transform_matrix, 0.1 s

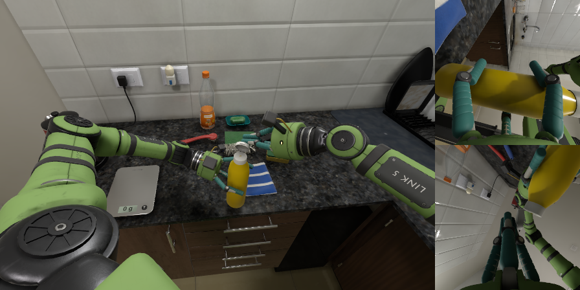R 480 249 1100, -3 90 -43, -44 -39 -81, 2. L 466 229 957, 33 -92 -21, 53 0 85, 83. Camera 115 53 1442, 58 47 -66, 63 -78 0
right matrix: 0.895 -0.444 -0.030 0.480 -0.165 -0.393 0.905 0.249 -0.414 -0.805 -0.425 1.100; gripper: 0.002
left matrix: 0.781 0.528 0.333 0.466 0.391 0.002 -0.920 0.229 -0.487 0.849 -0.205 0.957; gripper: 0.083

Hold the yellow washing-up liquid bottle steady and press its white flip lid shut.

right matrix: 0.895 -0.444 -0.033 0.453 -0.162 -0.395 0.904 0.243 -0.415 -0.804 -0.425 1.101; gripper: 0.000
left matrix: 0.780 0.530 0.333 0.466 0.392 0.001 -0.920 0.229 -0.488 0.848 -0.206 0.957; gripper: 0.061
